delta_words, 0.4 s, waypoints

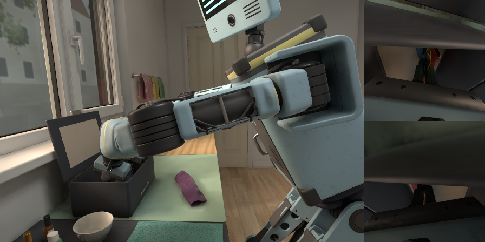R -263 343 880, -35 92 -19, 93 34 -10, 7. L -278 336 739, -29 91 29, -93 -33 13, 7. Base. Camera 389, -1 14 99, 100 5 0

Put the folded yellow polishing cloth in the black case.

R right 3 down 3 tipright 2 close 1 L right 2 down 2 away 1 tipnear 1 tipright 2 close 2 B500500500
